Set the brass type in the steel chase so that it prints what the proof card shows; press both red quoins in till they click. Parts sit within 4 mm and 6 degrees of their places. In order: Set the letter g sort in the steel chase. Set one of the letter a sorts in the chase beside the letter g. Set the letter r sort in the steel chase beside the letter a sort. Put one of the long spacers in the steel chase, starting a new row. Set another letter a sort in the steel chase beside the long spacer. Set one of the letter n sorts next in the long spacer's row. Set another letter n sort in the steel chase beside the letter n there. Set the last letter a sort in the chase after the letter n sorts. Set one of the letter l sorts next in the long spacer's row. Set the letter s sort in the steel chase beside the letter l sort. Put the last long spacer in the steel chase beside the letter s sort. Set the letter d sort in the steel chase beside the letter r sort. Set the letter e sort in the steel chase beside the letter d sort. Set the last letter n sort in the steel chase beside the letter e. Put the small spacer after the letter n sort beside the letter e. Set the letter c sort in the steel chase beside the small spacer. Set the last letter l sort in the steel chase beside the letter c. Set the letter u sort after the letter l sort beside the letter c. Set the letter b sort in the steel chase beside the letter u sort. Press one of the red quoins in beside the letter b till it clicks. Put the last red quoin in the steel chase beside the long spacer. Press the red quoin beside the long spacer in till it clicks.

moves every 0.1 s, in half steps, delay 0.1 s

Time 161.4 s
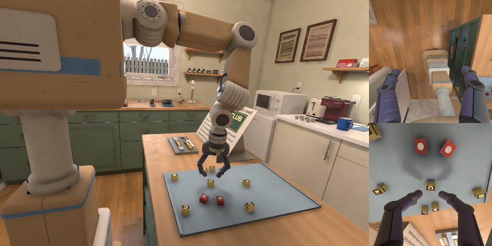C516 R533584390501599517400500505033t500475646i500525646e546468403 L360500450500600500596500529126t500575646i500426647e328426407

R498512500
R498526502
R498528500
R498526498t500505500i500495500
R498520498
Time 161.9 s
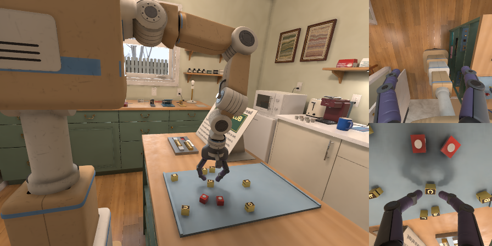C516 R533591390501599517400500505032t500476646i500524646e546473402 L360500450500600500596500529126t500575646i500426647e328426407

R498512498t500505500
Rt500504500i500495500
Rt500504499i500495499
Rt500512496i500483494
R500498498t500519491i500473487
Rt500518492
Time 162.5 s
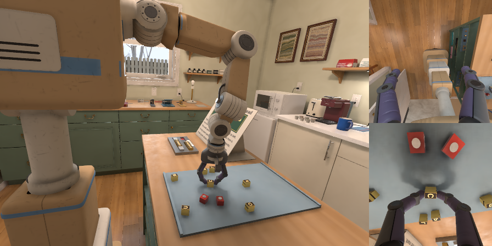C516 R533592390501599517400500505019t500482646i500518646e546475401 L360500450500600500596500529126t500575646i500426647e328426407

Rt500517493i500476489
R498492498t500515494i500477490
R498472498
R498452502i500478491
R491444534t500514494i500479491
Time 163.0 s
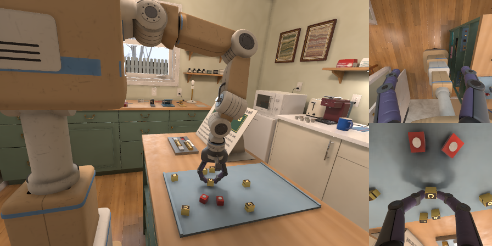C516 R533589391501599517400500505018t500483645i500518646e546470403 L360500450500600500596500529126t500575646i500426647e328426407

R480446572502496502500
R472464601500492502500e492434522
R470486615500488500500e494460510
R473494623500486500500
R473494623500486500500
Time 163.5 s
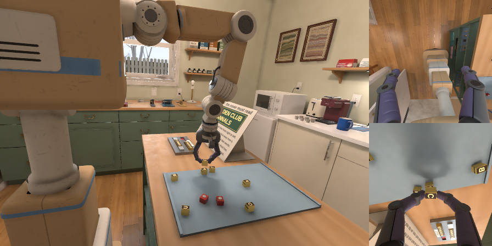C516 R527580415500598517400500498018t500483645i500518646e544457408 L360500450500600500596500529126t500575646i500426647e328426407

R471496621500486500500
R469496621500486500500
R469496623500486500500
R471496623500486500500
R471496621500486500500
